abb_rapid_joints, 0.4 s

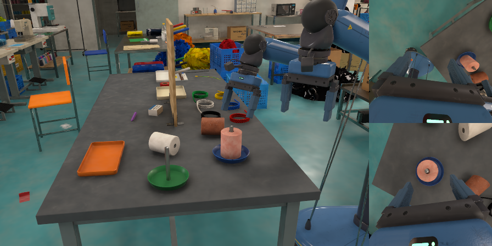R joints -1 13 94 5 -85 167, 592 -184 956, 37 9 -93, 25 -97 0, 94. L joints -12 34 80 0 -113 -147, 613 105 1048, 2 -1 -100, 35 -94 1, 94. Torso joints 789. Base. Camera 1228 588 1323, -45 -81 -38, -87 50 -3
T_ROB_R: MoveAbsJ [-1.4,12.5,94.2,4.9,-84.9,167.3], vmax, fine, tool0;
T_ROB_R: g_MoveTo 94.0;
T_ROB_L: MoveAbsJ [-11.7,34.4,80.0,0.2,-113.3,-147.5], vmax, fine, tool0;
T_ROB_L: g_MoveTo 94.0;
Set_torso [789.0];
Set_base [0.0,0.0,0.0];

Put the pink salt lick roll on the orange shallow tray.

T_ROB_R: MoveAbsJ [-2.0,12.8,93.4,5.1,-83.9,167.7], vmax, fine, tool0;
